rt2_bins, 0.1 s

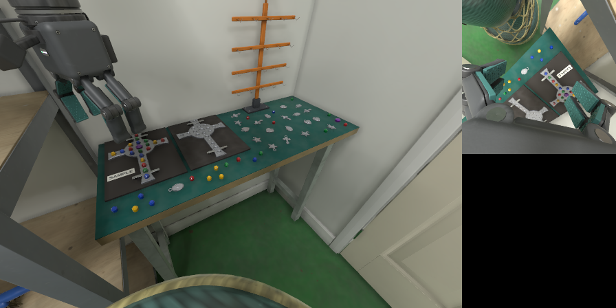R 244 367 209, 0 0 -100, 0 100 0, 112. Camera 123 44 369, 66 39 -64, 51 -86 0

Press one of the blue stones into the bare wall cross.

0 128 128 128 128 128 128 0
